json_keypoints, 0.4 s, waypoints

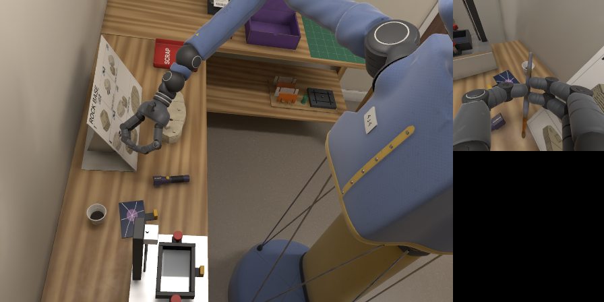R 755 -227 173, 46 73 -51, 84 -54 0, 1, tips 0 -13 158, 15 10 160, -15 10 160. Base. Camera 722 578 1290, -20 -58 -79, -98 9 18
{"arm": {"points": [699.4, -313.7, 234.2, 746.2, -220.9, 173.4, 763.9, -232.2, 173.4], "thumb": [0.0, -13.3, 158.5], "index": [15.2, 10.2, 159.7], "middle": [-15.2, 10.2, 159.9]}, "base": [0.0, 0.0, 0.000]}

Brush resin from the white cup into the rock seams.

{"arm": {"points": [743.0, -227.5, 236.2, 791.5, -132.8, 179.7, 808.4, -143.6, 179.7], "thumb": [0.0, 4.8, 145.5], "index": [15.2, -6.1, 148.6], "middle": [-15.2, -3.6, 152.7]}}
